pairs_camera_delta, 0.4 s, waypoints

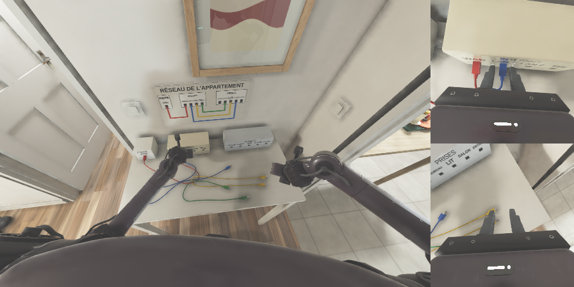R 295 127 652, 17 16 97, 95 25 -20, 30. L -176 60 829, -8 4 100, 99 -10 8, 30. Base. Head 5 52. Camera 738, 0 -61 -79

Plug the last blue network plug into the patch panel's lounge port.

R: position x=+0 y=+0 z=+1 | L: position x=+9 y=-1 z=-33 rotation rx=-0.9 ry=+0.5 rz=+1.2 | base forward=+0 left=+0 turn_left=+0.0 | head pan=-0.1 tilt=+0.0
